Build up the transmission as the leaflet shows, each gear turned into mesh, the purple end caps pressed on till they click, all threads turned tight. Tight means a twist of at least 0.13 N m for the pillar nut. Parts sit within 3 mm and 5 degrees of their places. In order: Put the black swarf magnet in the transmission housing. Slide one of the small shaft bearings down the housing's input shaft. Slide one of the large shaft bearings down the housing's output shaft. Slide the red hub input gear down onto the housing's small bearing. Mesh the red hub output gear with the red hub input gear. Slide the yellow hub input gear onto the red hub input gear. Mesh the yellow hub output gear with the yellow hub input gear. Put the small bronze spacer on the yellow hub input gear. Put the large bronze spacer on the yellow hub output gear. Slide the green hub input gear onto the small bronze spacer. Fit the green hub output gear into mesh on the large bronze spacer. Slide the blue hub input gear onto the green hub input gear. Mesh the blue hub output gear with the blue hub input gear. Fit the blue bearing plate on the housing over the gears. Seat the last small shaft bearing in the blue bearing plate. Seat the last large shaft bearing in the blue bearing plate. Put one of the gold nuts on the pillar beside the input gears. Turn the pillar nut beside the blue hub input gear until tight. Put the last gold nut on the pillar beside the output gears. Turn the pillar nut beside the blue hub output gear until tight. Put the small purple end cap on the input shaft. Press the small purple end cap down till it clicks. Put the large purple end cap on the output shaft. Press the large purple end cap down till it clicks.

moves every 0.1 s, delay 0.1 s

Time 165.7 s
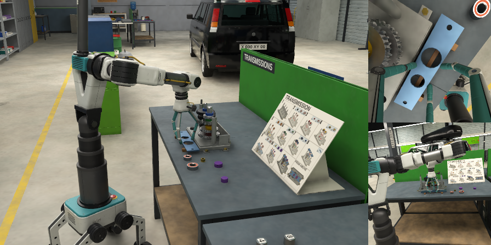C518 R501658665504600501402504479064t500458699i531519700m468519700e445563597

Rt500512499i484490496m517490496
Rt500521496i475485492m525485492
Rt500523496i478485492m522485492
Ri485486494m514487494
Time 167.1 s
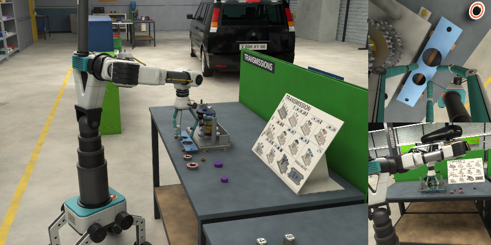C518 R500653665501600500402501479045t500464698i522513698m478513698e445564597

R509431507i513508503e511499504
R508450506m486508503e511501503
hold
hold
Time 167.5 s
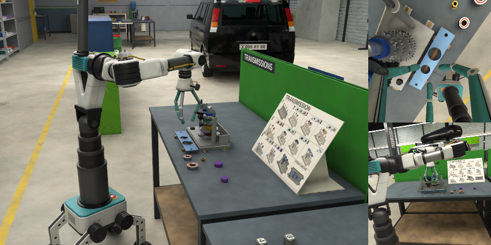C518 R503632667500600500402500479054t500466699i529517699m471517699e447563597

R499497500
hold
hold
R491505494
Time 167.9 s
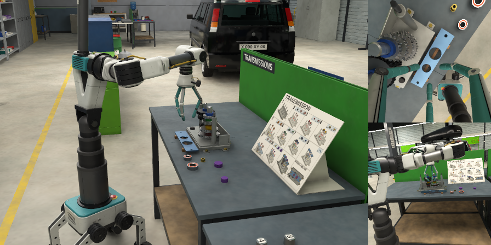C518 R504630667500600500402500479056t500465699i530517699m470517699e448564598

R482514486t500497500i503501500m497502500
R473527478t500491500i508504500m492504500
R468537474t500486500i512507500m488507500e452498488
R469543475t500485500i513508500m487508500e455501490
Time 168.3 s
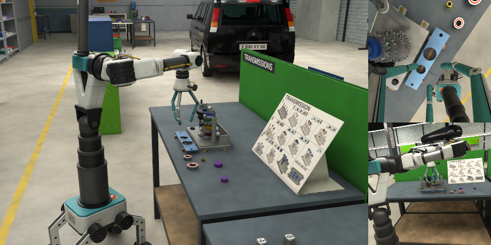C518 R498635662500600500402500479068t500459699i535520699m465520699e442562596

R472544479e462503492
R480538485
R487529490
R493517495
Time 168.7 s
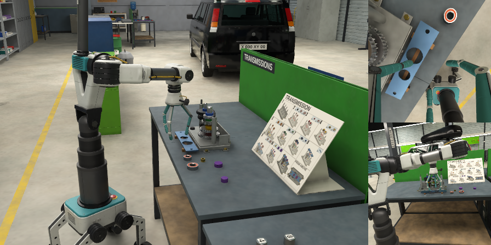C518 R490649656500600500402500479093t500447699i546526699m454527699e428563593

hold
hold
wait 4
R500500501
hold
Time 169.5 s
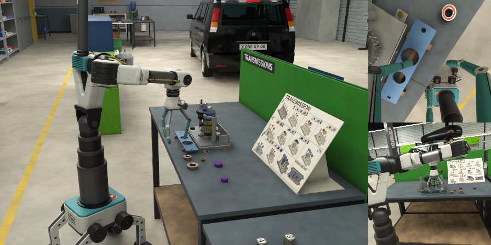C518 R489652655500600500402500479093t500447699i546527699m454527699e427563593

hold
R499499501
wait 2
R498506501
R497514501
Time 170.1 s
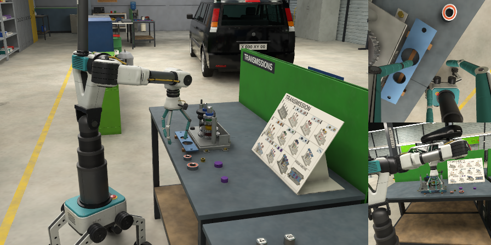C518 R489653655500600500402500479093t500447699i546527699m454527699e427563593

R497518501
R498516501
R499510500
R498505500
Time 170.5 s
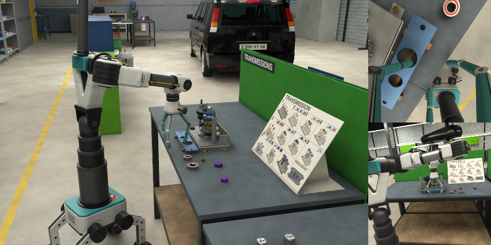C518 R489658655500600500402500479093t500447699i546527699m454527699e428563593

R497501500
R494499500e494503499
R492499499
R489499498
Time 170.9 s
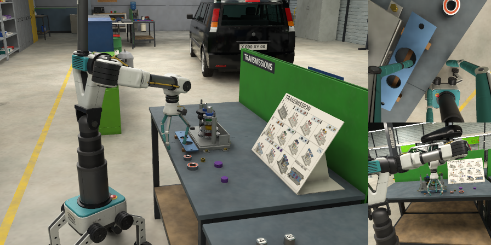C518 R487659655500600500402500479094t500446699i546527699m454527699e427563593

R488499498
R488499498
R489499498t500501500
R492499499
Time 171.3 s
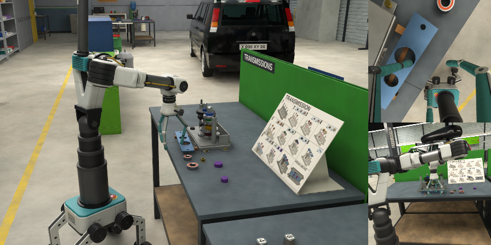C518 R484659654500600500402500479094t500446699i546527699m454527699e424563593

R495499500
hold
hold
Rt500502501
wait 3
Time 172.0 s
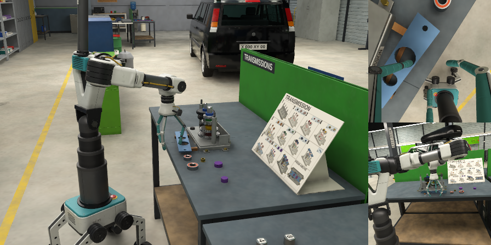C518 R483659654500600500402500479093t500447700i546527699m454527699e422562593

R499497500
R500494501
R501488501t500501499
R502483502
R506479506500502500500t500499499e505501500
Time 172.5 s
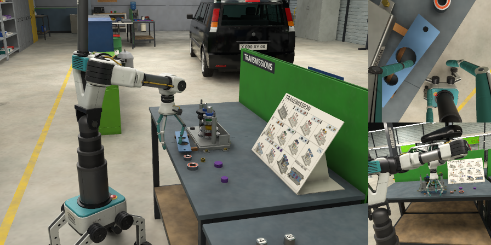C518 R483658654500600500402500479093t500448700i546527699m454527699e422562593

R512477511500503500500t500499500e515503501
R521478519500506500500e532506503
R527480524500507500500
R528489525500508500500
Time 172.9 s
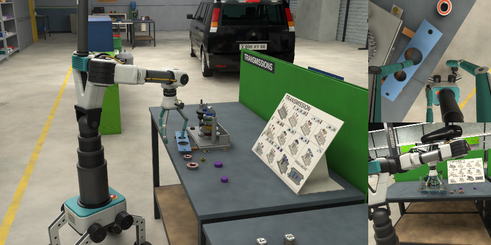C518 R486651656500600500402500482093t500447699i546527699m454527699e426562593

R524498521500507500500
R517508516500505500500
R511512510
R505510506
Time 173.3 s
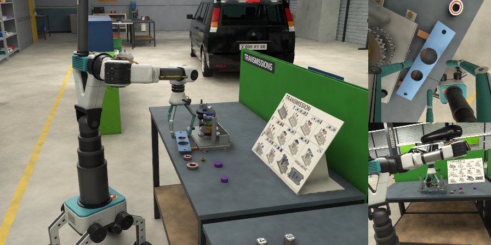C518 R495649663500600500401500490093t500447699i546527699m454527699e439563595

R501505502
hold
hold
hold
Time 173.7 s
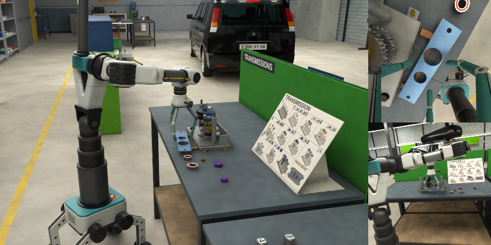C518 R497652665500600500400500491093t500447699i546527699m454527699e442564596

R498508500500501500500
R497516500
R497521499
R497519500e502504500
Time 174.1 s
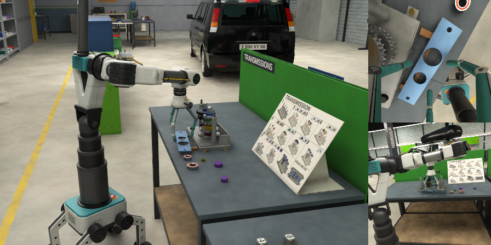C518 R496656664500600500400500492093t500447699i546527699m454527699e443563596

R498512500
hold
hold
Rt500503500i497498500m502498500
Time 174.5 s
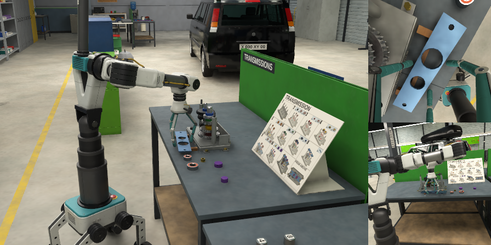C518 R496660664500600500400500492093t500447699i546527699m454527699e443564596

Rt500509500i493496500m507496500
Rt500512500i490494500m510494500
Rt500505500i490494500m510494500
Rt500501500i499499500m501499500
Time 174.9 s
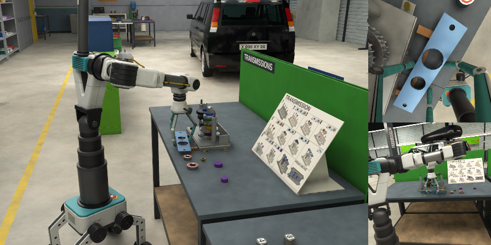C518 R496660664500600500400500492079t500454699i539523699m460523699e443564596

Rt500509499i492494499m507494499
Rt500519497i484488496m517489496
Rt500524495i477484494m524484494
Rt500524495i483484495m518484495
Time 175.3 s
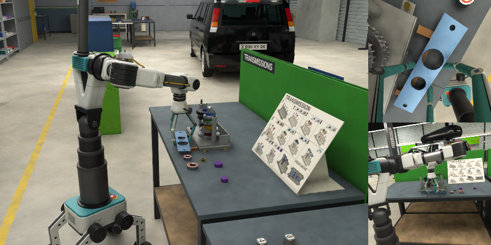C518 R496660664500600500400500492069t500455699i532522699m467521699e443564596

Rt500527495i486481496m512481496
Rt500526496i491480497m508480497
Ri492479497m507479497
hold
Rt500527495i494479496m506479496
hold
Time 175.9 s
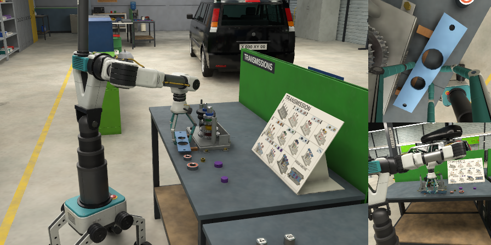C518 R496660664500600500400500492059t500455699i525519698m475519698e443564596

R500492501i496478496m504479496
R500479501
R502462502i497479497m503479497
R504446503e496499499
R509436506500499499500e502501500
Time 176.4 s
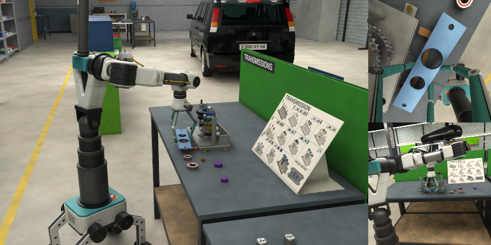C518 R497655664500600500400500492060t500453699i526518698m474518698e442564596

R514431508500498500500e512503503
R519432512500497500500e524502507
R525434514500496500500e534503512
R531439518500496500500e544504517
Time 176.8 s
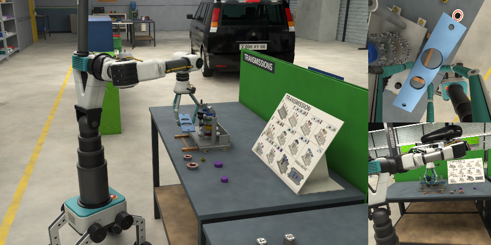C518 R501634666500600500400500490060t500453699i526518698m474518698e445564597

R539445522500495500500e552503523
R544457525500495500500e554502527
R547473526500494500500
R542489524500495500500
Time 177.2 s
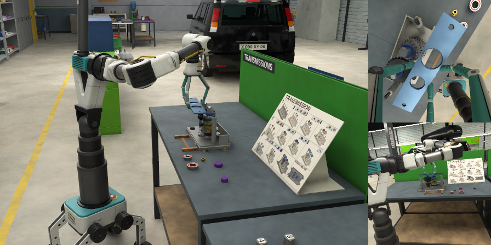C518 R513616673500600500401500485060t500453699i526518698m474518698e461565603

R533501518500496499500
R520506512
R509505506
hold
